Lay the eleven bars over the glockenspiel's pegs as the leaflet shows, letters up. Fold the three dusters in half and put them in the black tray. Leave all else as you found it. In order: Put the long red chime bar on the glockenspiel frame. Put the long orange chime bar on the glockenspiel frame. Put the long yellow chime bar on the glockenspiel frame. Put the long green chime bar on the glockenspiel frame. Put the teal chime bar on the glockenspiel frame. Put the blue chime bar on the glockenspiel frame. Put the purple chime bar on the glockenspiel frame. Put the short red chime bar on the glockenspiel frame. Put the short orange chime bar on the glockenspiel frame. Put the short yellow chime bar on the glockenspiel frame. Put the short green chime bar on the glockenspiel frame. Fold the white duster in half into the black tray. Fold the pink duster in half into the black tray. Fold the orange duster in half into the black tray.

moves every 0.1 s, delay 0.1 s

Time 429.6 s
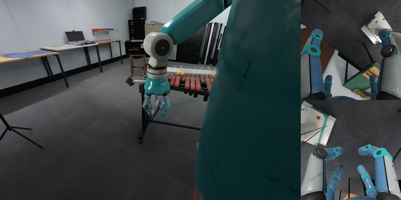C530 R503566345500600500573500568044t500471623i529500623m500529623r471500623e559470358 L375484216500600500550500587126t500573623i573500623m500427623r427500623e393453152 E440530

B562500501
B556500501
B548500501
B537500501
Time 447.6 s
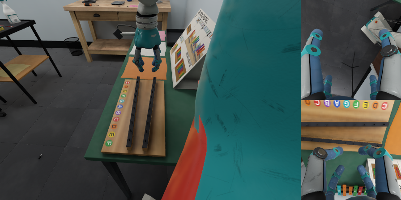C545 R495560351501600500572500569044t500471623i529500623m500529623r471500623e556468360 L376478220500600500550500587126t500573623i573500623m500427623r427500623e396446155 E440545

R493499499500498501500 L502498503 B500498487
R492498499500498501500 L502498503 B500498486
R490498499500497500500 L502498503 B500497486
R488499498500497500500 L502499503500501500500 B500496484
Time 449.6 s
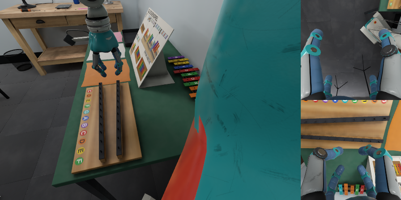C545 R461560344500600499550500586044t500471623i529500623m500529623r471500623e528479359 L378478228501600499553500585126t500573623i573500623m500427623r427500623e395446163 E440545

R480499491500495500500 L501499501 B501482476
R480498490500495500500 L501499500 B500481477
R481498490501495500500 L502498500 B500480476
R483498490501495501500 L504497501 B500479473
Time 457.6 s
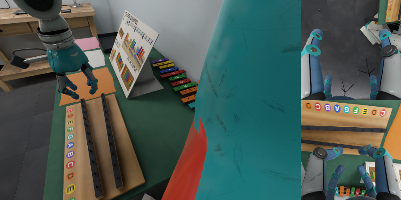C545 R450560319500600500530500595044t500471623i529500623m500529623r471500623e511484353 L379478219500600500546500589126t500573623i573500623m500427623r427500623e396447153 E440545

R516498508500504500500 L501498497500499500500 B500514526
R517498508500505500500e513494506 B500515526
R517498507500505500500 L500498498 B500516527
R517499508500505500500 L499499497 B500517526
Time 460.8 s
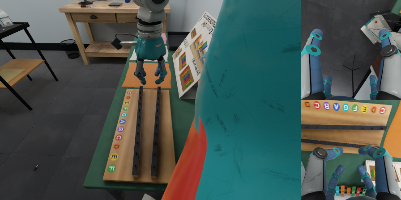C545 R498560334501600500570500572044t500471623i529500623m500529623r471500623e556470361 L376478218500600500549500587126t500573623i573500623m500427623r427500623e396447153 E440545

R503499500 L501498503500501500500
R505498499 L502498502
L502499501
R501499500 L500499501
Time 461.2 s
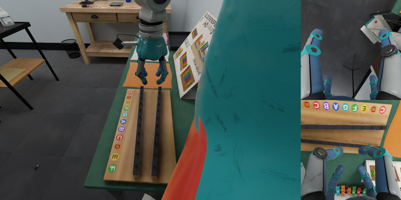C545 R499560334501600500570500571044t500471623i529500623m500529623r471500623e556470360 L376478219501600500550500587126t500573623i573500623m500427623r427500623e396447154 E440545

R500499500500501500500
R501499500
hold
hold
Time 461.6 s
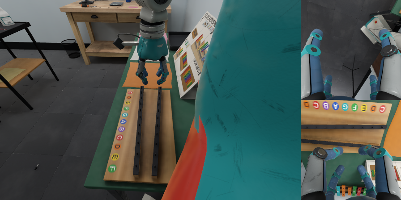C545 R499560334501600499571500571044t500471623i529500623m500529623r471500623e557470360 L376478220501600500550500587126t500573623i573500623m500427623r427500623e396447154 E440545

hold
R503500499500498500500 B500500500
R506501498500495500500
R508502498500492500500 L500499499
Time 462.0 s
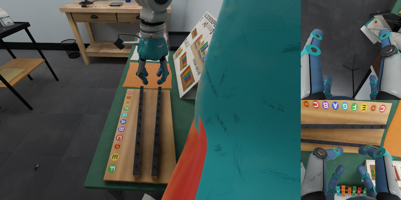C545 R500560334501600500570500571044t500471623i529500623m500529623r471500623e557470361 L376478219501600500550500587126t500573623i573500623m500427623r427500623e396447154 E440545

R508502497500490500500 L502499495500499500500
R513503495500487500500
R519505495500485500500 L502498498
R522506496500485500500 L501498502
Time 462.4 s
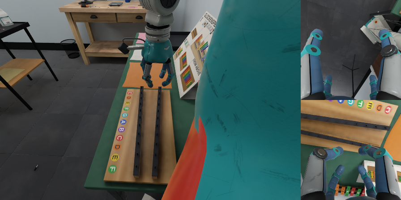C545 R504562332501600500558500581044t500471623i529500623m500529623r471500623e559469360 L376478218501600500549500587126t500573623i573500623m500427623r427500623e396447153 E440545

R522506497500485500500 L500499503500501500500
R523506496500484500500
R524506496500484500500 L501499500
R526506496500485500500 L502498501
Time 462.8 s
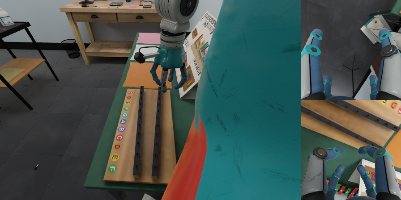C545 R513565331501600500538500592044t500471623i529500623m500529623r471500623e565467359 L376478219501600500549500587126t500573623i573500623m500427623r427500623e396447153 E440545

R526506497500485500500
R525507497500485500500
R525507496500485500500
R526507496500484500500
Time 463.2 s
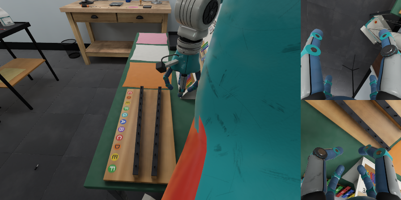C545 R525569329500600500513500599044t500471623i529500623m500529623r471500623e571464356 L376478220501600500549500587126t500573623i573500623m500427623r427500623e396447154 E440545

R528507497500484500500
R528507497500485500500
R528507497500485500500
R529508497500484500500
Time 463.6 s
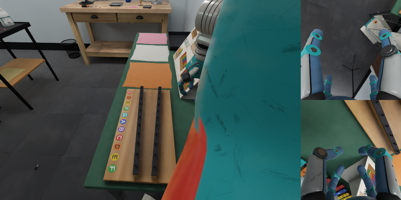C545 R537572328500600500489500599044t500471623i529500623m500529623r471500623e576462354 L376478220501600500549500587126t500573623i573500623m500427623r427500623e396447154 E440545

R530508498500484500500
R532508498500485500500
R534508499500485500500
R535509500500485500500
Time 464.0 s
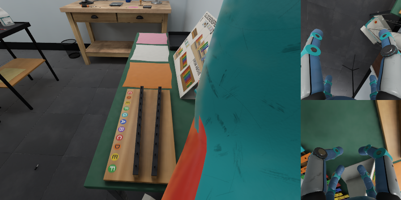C545 R548576327500600500469500595044t500471623i529500623m500529623r471500623e579461353 L376478220501600500549500587126t500573623i573500623m500427623r427500623e396447154 E440545

R536509500500484500500
R538509501500484500500
R538509501500485500500
R534508501500487499500
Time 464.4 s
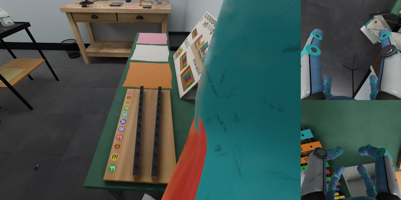C545 R566581327499600500445500583044t500471623i529500623m500529623r471500623e583460350 L376478220501600500549500587126t500573623i573500623m500427623r427500623e396447154 E440545

R528506501500489499500
R521504501500492500500
R515503500500494500500
R508501500
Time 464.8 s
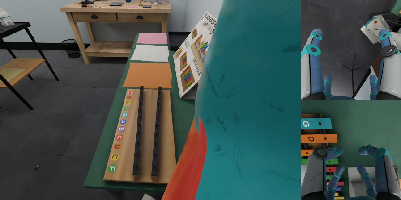C545 R576583328500600500434500575044t500471623i529500623m500529623r471500623e584460350 L376478220501600500549500587126t500573623i573500623m500427623r427500623e396447154 E440545

hold
hold
hold
R505500502
R511501505
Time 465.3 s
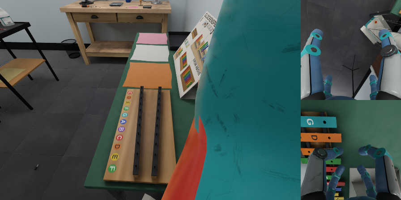C545 R578584328500600500432500573044t500471623i529500623m500529623r471500623e585461350 L376478220501600500549500587126t500573623i573500623m500427623r427500623e396447154 E440545

R516503509
R519504513
R523505518500501500500
R526506524
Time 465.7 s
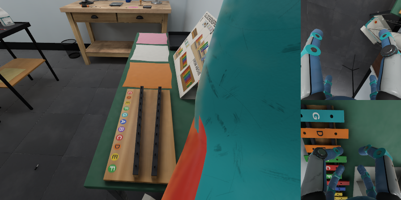C545 R584585332500600500432500573044t500471623i529500623m500529623r471500623e586461349 L376478220501600500549500587126t500573623i573500623m500427623r427500623e396447154 E440545

R523506529500501500500
R518506531
R513506534
R510506534
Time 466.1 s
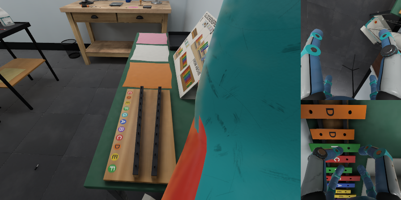C545 R594589344500600500433500574044t500471623i529500623m500529623r471500623e589462347 L376478220501600500549500587126t500573623i573500623m500427623r427500623e396447154 E440545

R508505536
R507504537
R504503533
R501502528
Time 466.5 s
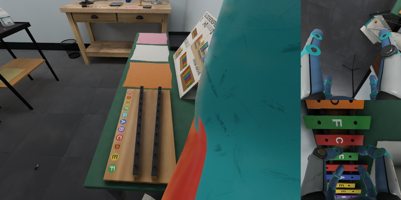C545 R598591359500600500433500575044t500471623i529500623m500529623r471500623e594467344 L376478220501600500549500587126t500573623i573500623m500427623r427500623e396447154 E440545

R499501522
R499500515
R499500508
hold
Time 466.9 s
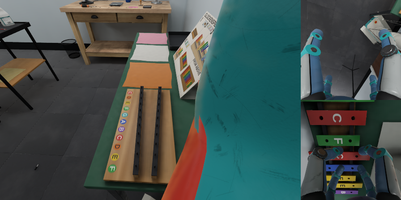C545 R598593369500600500433500575044t500471623i529500623m500529623r471500623e595471343 L376478220501600500549500587126t500573623i573500623m500427623r427500623e396447154 E440545

hold
hold
hold
R501499500
